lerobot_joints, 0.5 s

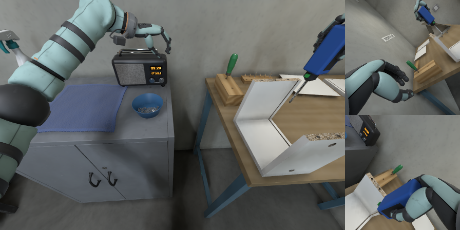R joints 122 102 -82 91 134 -93 36, 500 -421 311, 0 1 -100, 98 17 0, 37, tips 10 15 104, 18 64 105, 4 65 105. L joints 96 33 -39 55 124 -74 -14, 662 -8 253, 14 -40 -91, -31 85 -42, 18, tips 13 -24 105, 20 -54 105, 5 -54 105. Torso joints 196. Base. Head -4 35. Camera 178 -8 437, 70 -5 -72, -6 -100 1
{"right_j1.pos": 121.9, "right_j2.pos": 102.2, "right_j3.pos": -82.3, "right_j4.pos": 91.5, "right_j5.pos": 133.9, "right_j6.pos": -93.4, "right_j7.pos": 36.3, "right_grip.pos": 46, "right_thumb_x.pos": 10.5, "right_thumb_y.pos": 14.7, "right_thumb_z.pos": 104.3, "right_index_x.pos": 18.3, "right_index_y.pos": 63.6, "right_index_z.pos": 105.2, "right_middle_x.pos": 3.7, "right_middle_y.pos": 64.8, "right_middle_z.pos": 104.9, "left_j1.pos": 95.6, "left_j2.pos": 33.4, "left_j3.pos": -39.3, "left_j4.pos": 54.8, "left_j5.pos": 123.7, "left_j6.pos": -74.4, "left_j7.pos": -13.5, "left_grip.pos": 22, "left_thumb_x.pos": 12.8, "left_thumb_y.pos": -23.9, "left_thumb_z.pos": 104.8, "left_index_x.pos": 20.0, "left_index_y.pos": -54.0, "left_index_z.pos": 105.0, "left_middle_x.pos": 5.5, "left_middle_y.pos": -54.5, "left_middle_z.pos": 105.3, "t1.pos": 196.0, "forward.pos": 0.0, "left.pos": 0.0, "turn_left.pos": 0.0, "pan.pos": -3.6, "tilt.pos": 35.0}

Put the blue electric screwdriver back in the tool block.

{"right_j1.pos": 129.9, "right_j2.pos": 82.0, "right_j3.pos": -79.1, "right_j4.pos": 64.5, "right_j5.pos": 135.4, "right_j6.pos": -109.1, "right_j7.pos": 42.0, "right_grip.pos": 28, "right_thumb_x.pos": 11.8, "right_thumb_y.pos": 32.7, "right_thumb_z.pos": 101.0, "right_index_x.pos": 17.8, "right_index_y.pos": 51.2, "right_index_z.pos": 102.9, "right_middle_x.pos": 3.8, "right_middle_y.pos": 58.5, "right_middle_z.pos": 103.4, "left_j1.pos": 95.6, "left_j2.pos": 33.4, "left_j3.pos": -39.3, "left_j4.pos": 54.6, "left_j5.pos": 123.7, "left_j6.pos": -74.4, "left_j7.pos": -13.7, "left_grip.pos": 22, "left_thumb_x.pos": 12.6, "left_thumb_y.pos": -24.2, "left_thumb_z.pos": 104.7, "left_index_x.pos": 20.1, "left_index_y.pos": -54.2, "left_index_z.pos": 105.1, "left_middle_x.pos": 5.4, "left_middle_y.pos": -54.3, "left_middle_z.pos": 105.5, "t1.pos": 196.2, "forward.pos": 0.0, "left.pos": 0.1, "turn_left.pos": 0.0, "pan.pos": -3.6, "tilt.pos": 34.9}
